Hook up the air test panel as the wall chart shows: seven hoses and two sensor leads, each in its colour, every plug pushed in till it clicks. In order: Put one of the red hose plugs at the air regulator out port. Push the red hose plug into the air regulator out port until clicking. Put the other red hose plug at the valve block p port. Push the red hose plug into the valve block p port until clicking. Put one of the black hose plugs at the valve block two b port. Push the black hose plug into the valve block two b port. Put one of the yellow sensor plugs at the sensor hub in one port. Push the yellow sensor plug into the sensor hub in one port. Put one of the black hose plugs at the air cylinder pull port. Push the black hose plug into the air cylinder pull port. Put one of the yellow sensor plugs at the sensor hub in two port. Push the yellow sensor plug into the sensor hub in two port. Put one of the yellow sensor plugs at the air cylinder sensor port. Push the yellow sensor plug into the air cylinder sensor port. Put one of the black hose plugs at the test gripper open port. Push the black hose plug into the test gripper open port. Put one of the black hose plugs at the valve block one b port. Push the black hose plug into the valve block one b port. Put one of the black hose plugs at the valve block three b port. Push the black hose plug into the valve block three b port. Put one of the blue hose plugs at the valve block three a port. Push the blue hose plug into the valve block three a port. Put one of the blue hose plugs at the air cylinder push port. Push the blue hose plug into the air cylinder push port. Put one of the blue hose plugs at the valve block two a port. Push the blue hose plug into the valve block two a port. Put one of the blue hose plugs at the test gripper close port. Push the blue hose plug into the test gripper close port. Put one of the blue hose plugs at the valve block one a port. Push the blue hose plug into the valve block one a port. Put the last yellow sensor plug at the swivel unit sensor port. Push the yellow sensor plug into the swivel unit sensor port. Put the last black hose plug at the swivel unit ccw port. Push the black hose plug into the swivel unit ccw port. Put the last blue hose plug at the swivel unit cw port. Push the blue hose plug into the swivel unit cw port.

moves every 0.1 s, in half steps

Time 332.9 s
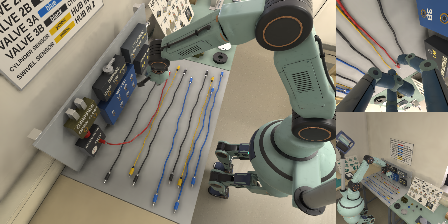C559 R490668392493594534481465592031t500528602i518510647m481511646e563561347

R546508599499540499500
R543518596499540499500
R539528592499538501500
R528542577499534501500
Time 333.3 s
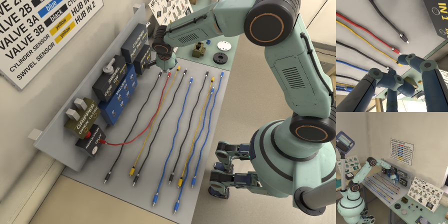C559 R501672416504595532512467594031t500528602i518510647m481511646e561567357

R519550559500528500500
R509548536500516500500
R502538520
R501520507
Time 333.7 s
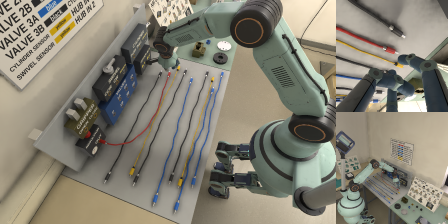C559 R504682425508595531524468592031t500528602i518510647m481511646e557574364

hold
R499500499
hold
R497504500
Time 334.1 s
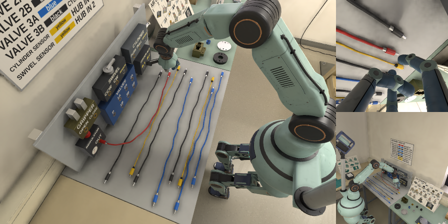C559 R504683425508595531524468592031t500528602i518510647m481511646e557575364

R492516497500504500500
R486530494500506500500
R487540495
R493540498
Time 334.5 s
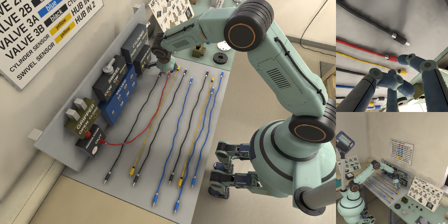C559 R502687424509595531527468591031t500528602i518510647m481511646e554579365

R497536500
R497528500
R499520499
R499510499
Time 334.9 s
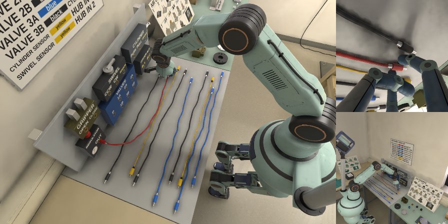C559 R501695424509595531527468591031t500528602i518510647m481511646e552582366

R500504500
hold
hold
R500504500
